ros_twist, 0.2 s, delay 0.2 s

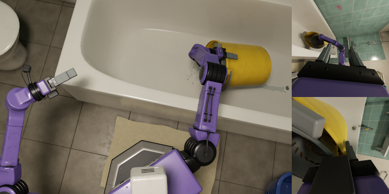R 331 -721 360, -52 -78 -35, -7 -37 93, 34. L 554 -5 760, -5 -100 -6, -35 -4 94, 55. Camera 168 -53 1715, 17 -13 -98, -55 -84 1

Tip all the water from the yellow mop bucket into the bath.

right_twist: {linear: {x: 0.000, y: 0.000, z: 0.000}, angular: {x: 0.00, y: 0.00, z: 0.00}}
right_gripper: {position: 0.000}
left_twist: {linear: {x: 0.000, y: 0.000, z: 0.000}, angular: {x: 0.00, y: 0.00, z: 0.00}}
left_gripper: {position: 0.055}
